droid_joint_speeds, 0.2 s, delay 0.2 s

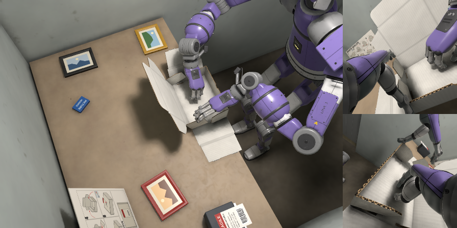R joints 50 37 -45 99 71 -65 -53, 438 -88 818, 11 1 -99, 6 100 1, 21, tips 15 29 124, 21 65 125, 4 66 125, -13 67 122. L joints 60 36 -74 126 0 -89 77, 433 60 879, 19 0 -98, -98 0 -19, 96, tips 16 37 106, 21 -129 106, 4 -131 108, -12 -131 104. Torso joints 465. Base. Camera 835 549 2092, -18 -41 -90, -91 41 0

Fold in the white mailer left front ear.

[0.00, 0.00, 0.00, 0.00, 0.00, 0.00, 0.00, 0.70, 0.000, 0.000, 0.000, -0.003, 0.007, -0.001, 0.000, 0.000, 0.000, 0.000, 0.000, 0.000, 0.02, 0.04, 0.03, -0.01, 0.10, 0.07, -0.04, 0.00, 0.000, 0.000, 0.000, 0.000, 0.000, 0.000, 0.000, 0.000, 0.000, 0.000, 0.000, 0.000, 0.000, 0.000, 0.000, 0.00]
